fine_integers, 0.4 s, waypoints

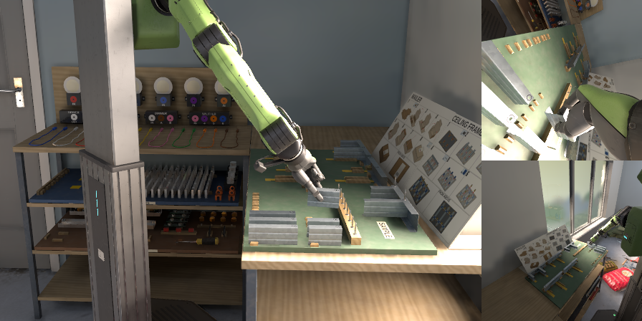R 149 -684 114, 36 -47 -81, 70 71 -10, 0, tips 15 41 124, 23 53 125, 5 51 125, -10 43 56. Base. Camera -792 -1576 579, 59 76 -28, 79 -61 0
14929,-68428,11369,9299,23893,-4308,0,1537,4083,12446,2264,5294,12486,488,5085,12543,-1022,4339,5607,0,0,0

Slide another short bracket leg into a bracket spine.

14907,-68322,12745,9311,23878,-4336,0,1594,6180,11549,2171,4419,12160,498,4062,12003,-1021,4347,5610,-1,0,2
